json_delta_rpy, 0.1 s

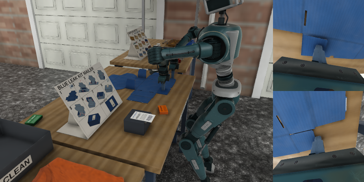R 350 -210 12, 1 0 -100, 0 -100 0, 0. L 351 69 22, 1 -16 -99, 0 -99 16, 0. Base. Camera -22 1470 666, 35 -84 -42, -92 -38 -1

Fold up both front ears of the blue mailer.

{"right": {"position": {"x": -0.8, "y": 3.9, "z": 1.0}, "rotation": {"roll": 0.5, "pitch": -0.3, "yaw": 0.0}}, "left": {"position": {"x": 0.0, "y": -0.3, "z": -0.7}}}
